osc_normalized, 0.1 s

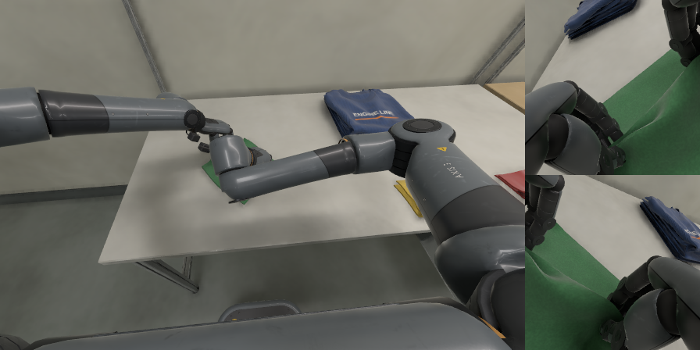R 512 -11 880, 6 4 -100, 75 -67 1, 3, tips 19 43 121, 25 63 125, 6 63 126, -13 54 122. L 623 83 879, -4 -3 -100, -55 84 0, 3, tips 18 -41 122, 25 -62 125, 6 -59 126, -13 -54 122. Base. Head -5 52. Camera 125 -6 1365, 61 -5 -79, -9 -100 0

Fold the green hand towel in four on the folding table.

[-0.004, 0.001, 0.029, 0.000, 0.000, 0.000, 1.00, 0.000, 0.000, 0.000, 0.000, 0.000, 0.000, 0.000, 0.000, 0.000, 0.000, 0.000, 0.000, 0.002, 0.001, 0.029, 0.000, 0.000, 0.000, 1.00, 0.000, 0.000, 0.000, 0.000, 0.000, 0.000, 0.000, 0.000, 0.000, 0.000, 0.000, 0.000, 0.000, 0.000, 0.000, 0.000, 0.000]
